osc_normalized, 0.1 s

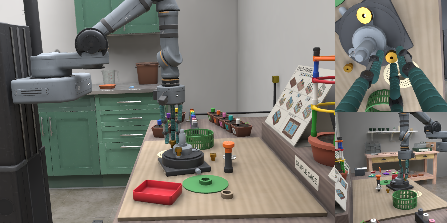R 474 26 108, 0 0 -100, -90 -44 0, 30. Base. Camera 514 -1223 439, -4 98 -18, 100 4 -4

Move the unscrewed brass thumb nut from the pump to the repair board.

[0.003, 0.003, 0.001, -0.004, 0.002, -0.323, 0.53, 0.000, 0.000, 0.000]
